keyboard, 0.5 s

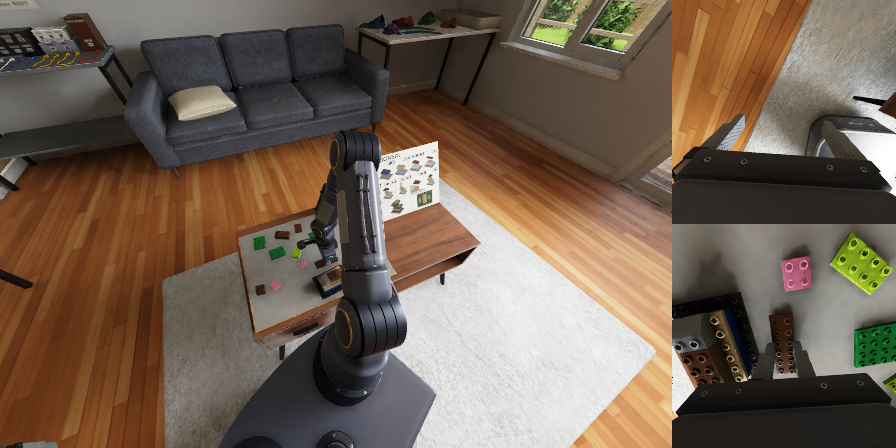R -39 792 469, 0 100 0, -39 0 92, 25. L -626 647 -107, 0 100 0, 66 0 75, 110. Base. Head -49 50. Camera 1244, 0 77 64, 100 0 0

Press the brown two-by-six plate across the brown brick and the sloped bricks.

R> d4 r50 s12 q2 x24
